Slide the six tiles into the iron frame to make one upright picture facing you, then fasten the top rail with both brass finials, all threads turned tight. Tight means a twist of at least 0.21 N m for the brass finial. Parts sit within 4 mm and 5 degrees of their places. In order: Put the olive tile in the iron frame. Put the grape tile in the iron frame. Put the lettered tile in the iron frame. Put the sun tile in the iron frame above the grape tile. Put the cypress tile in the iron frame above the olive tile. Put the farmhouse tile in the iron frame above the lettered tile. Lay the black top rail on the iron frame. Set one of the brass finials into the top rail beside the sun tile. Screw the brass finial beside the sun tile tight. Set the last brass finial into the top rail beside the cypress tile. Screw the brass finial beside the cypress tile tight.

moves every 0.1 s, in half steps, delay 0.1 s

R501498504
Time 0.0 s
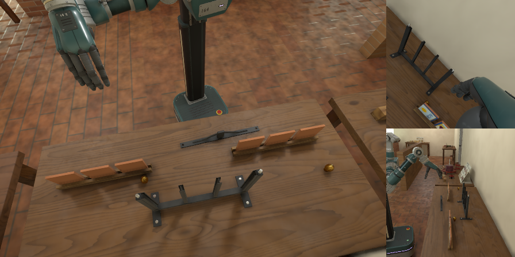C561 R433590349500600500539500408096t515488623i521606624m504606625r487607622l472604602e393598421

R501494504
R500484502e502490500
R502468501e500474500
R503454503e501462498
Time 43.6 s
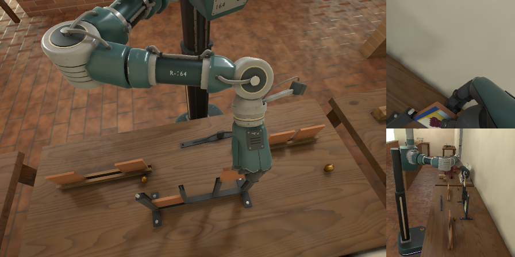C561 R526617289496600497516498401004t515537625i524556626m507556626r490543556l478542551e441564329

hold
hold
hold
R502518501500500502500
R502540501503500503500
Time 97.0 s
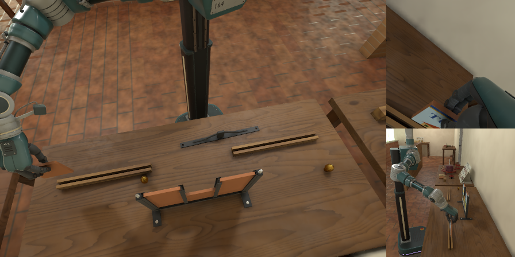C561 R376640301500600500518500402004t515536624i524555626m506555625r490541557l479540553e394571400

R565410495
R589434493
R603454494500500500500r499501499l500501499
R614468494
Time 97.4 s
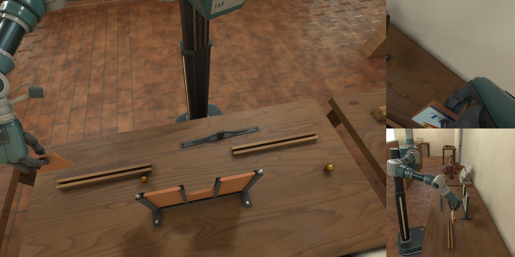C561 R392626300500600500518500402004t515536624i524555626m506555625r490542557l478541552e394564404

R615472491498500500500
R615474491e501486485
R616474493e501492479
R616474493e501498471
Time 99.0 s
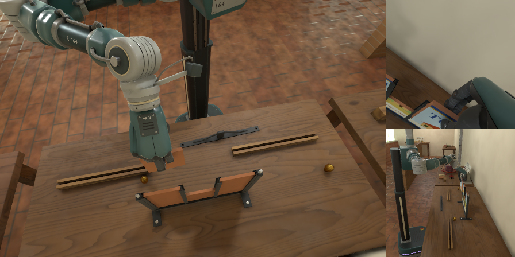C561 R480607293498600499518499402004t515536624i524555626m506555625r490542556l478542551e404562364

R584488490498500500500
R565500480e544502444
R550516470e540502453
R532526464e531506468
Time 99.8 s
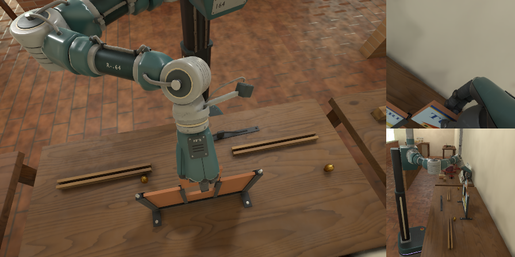C561 R499611283498600498518499402004t515536624i524555626m506555625r490542556l478542551e420565344

hold
hold
R500500502
R500504502500502500500
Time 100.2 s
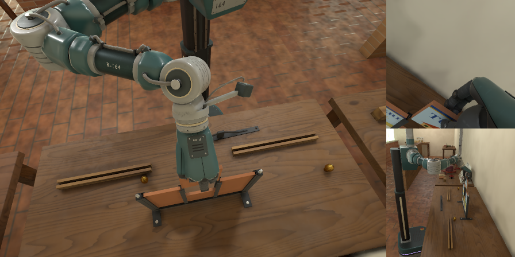C561 R499611283498600498518498402004t515536624i524555626m506555625r490542556l478542551e420565344

R499508504
R499510504500504498500
R499510504
R501510504
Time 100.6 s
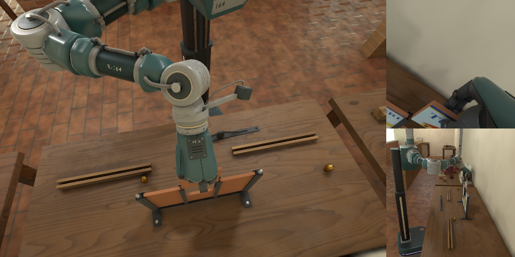C561 R499613283499600498516498401004t515536624i524555626m506555625r490542556l478542551e420566344

R501510504
R501510504
R501510504
R501510504
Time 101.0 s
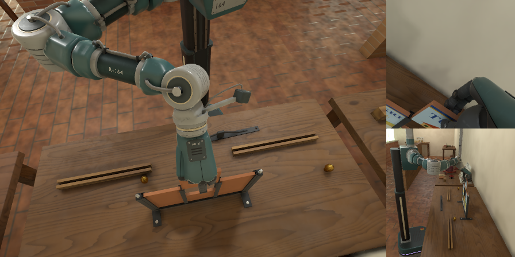C561 R499616283499600498516498401004t515536624i524555626m506555625r490542556l478542551e419567344

R503508503
hold
hold
hold
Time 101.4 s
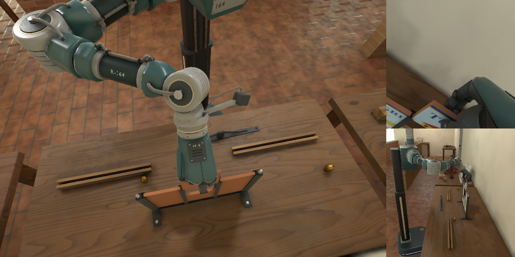C561 R499617283499600498516498401004t515536624i524555626m506555625r490542556l478542551e420567344

R500516502
R499536502
R499556504
R501562504
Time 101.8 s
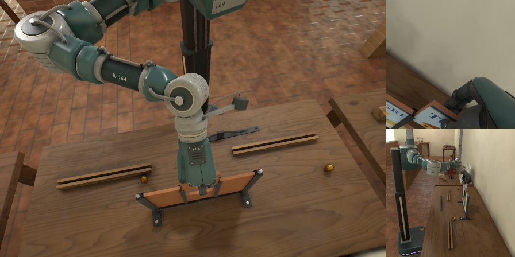C561 R499622283499600498516498401004t515536624i524555626m506555625r490542556l478542551e420568344

R501568504
R501566504
R501548504
R501528504
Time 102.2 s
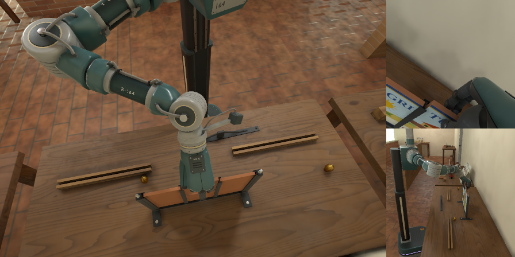C561 R499636283499600498516498401004t515536624i524555626m506555625r490542556l478542551e421571343

R501514504
R501512504
hold
R500502502
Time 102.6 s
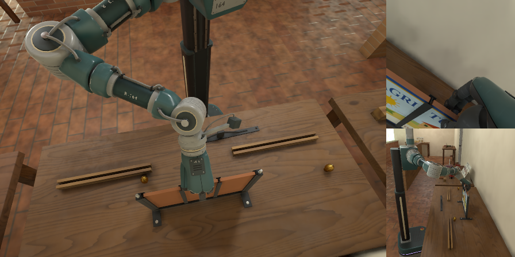C561 R499639283499600498516498401004t515536624i524555626m506555625r490542556l478542551e421573343

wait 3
Rt501509497i499495498m500496498
R500498502t499500500i500499500m500499500
Rt500499500i500501500m500501500
R501492504t500499500i500502500m500502500
R501470504t500499500i500503500m500503500
R503440505t500498500i500503500m500503500
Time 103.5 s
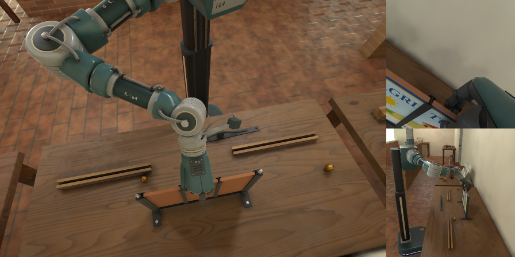C561 R499639283499600498515498401008t515534625i524557626m506557625r490542556l478542551e421572343

R508412515t500492500i500510500m500508500r500500503l501498502e493472504
R516404531t500487500i499514500m500513500r500499504l501497503
R529432563t500485500i499516500m500516500r500498507l501498505
R542474593500498500500t500491500m500511500
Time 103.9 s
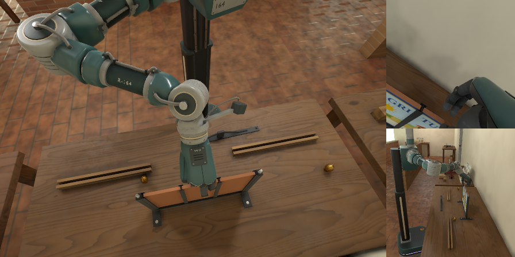C561 R501622287499600498516498401029t515524625i524569626m506568625r490541559l479539554e420568344

R548512608502496500500r500500504l500500503
R544534607r500500502
R535554603502496500500r500500502l500500502
R529566598r500500502
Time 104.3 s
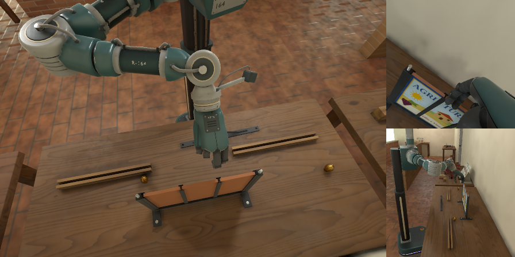C561 R508624305499600498517498401044t515518625i523576626m506576625r490540564l478539557e422570342

R526572594502496500500l501500502
R526574593e532536480
R524576593
R524578593500496500500
